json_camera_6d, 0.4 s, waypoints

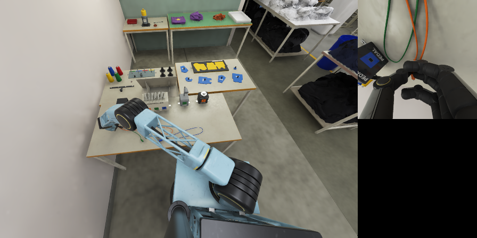R -610 53 1122, -28 10 95, -35 92 -20, 2, tips 0 -26 180, 30 -18 148, 0 0 168, -30 -22 139. Base. Camera 1042, 0 -53 -85
{"arm": {"position": [-0.610, 0.053, 1.122], "rotation": [0.895, 0.386, 0.224, -0.347, 0.917, -0.196], "gripper": 0.002, "thumb": [0.000, -0.026, 0.180], "index": [0.030, -0.018, 0.148], "middle": [0.000, 0.000, 0.168], "ring": [-0.030, -0.022, 0.139]}, "base": [0.000, 0.000, 0.000]}

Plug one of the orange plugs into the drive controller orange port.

{"arm": {"position": [-0.553, 0.017, 1.125], "rotation": [0.725, 0.689, -0.009, -0.663, 0.694, -0.281], "gripper": 0.000, "thumb": [0.000, -0.009, 0.174], "index": [0.030, -0.018, 0.148], "middle": [0.000, -0.017, 0.158], "ring": [-0.030, -0.022, 0.139]}, "base": [0.000, 0.000, 0.001]}
